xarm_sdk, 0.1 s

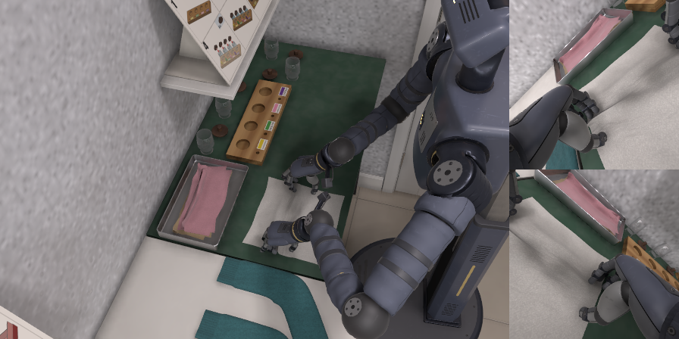R 422 -25 15, 1 1 -100, 100 -10 1, 50, tips 15 9 125, 21 66 125, 4 82 125, -12 70 121, -27 72 109. L 450 178 15, 1 0 -100, -98 22 -1, 34, tips 15 -19 125, 21 -69 125, 4 -66 125, -13 -58 122, -28 -90 109. Base. Camera 320 950 1372, 15 -60 -79, -98 -18 -5
right.set_servo_cartesian([422.0, -24.6, 14.9, 179.5, -0.4, 84.4])
right.set_gripper_position(441)
right.move_thumb(14.7, 9.4, 124.6)
right.move_index(20.9, 66.2, 125.4)
right.move_middle(4.0, 82.2, 125.2)
right.move_ring(-12.3, 69.7, 121.2)
right.move_little(-27.5, 71.9, 109.5)
left.set_servo_cartesian([449.6, 177.8, 15.1, -179.6, 0.0, -102.7])
left.set_gripper_position(303)
left.move_thumb(14.7, -18.6, 124.6)
left.move_index(21.0, -69.4, 125.0)
left.move_middle(3.7, -66.5, 125.5)
left.move_ring(-12.6, -58.0, 122.1)
left.move_little(-27.8, -90.3, 108.8)
base.move(0.0, 0.0, 0.0)

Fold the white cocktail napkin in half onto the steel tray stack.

right.set_servo_cartesian([422.2, -25.5, 9.8, 179.7, -0.1, 84.4])
right.set_gripper_position(290)
right.move_thumb(15.7, 22.4, 123.6)
right.move_index(20.9, 60.2, 124.4)
right.move_middle(4.0, 77.2, 125.2)
right.move_ring(-12.3, 67.7, 121.2)
right.move_little(-27.5, 69.9, 109.5)
left.set_servo_cartesian([450.6, 178.6, 12.9, -179.6, 0.1, -102.6])
left.set_gripper_position(154)
left.move_thumb(14.7, -24.6, 124.6)
left.move_index(21.0, -70.4, 125.1)
left.move_middle(3.7, -61.5, 125.5)
left.move_ring(-12.6, -52.0, 121.1)
left.move_little(-27.5, -90.6, 108.9)
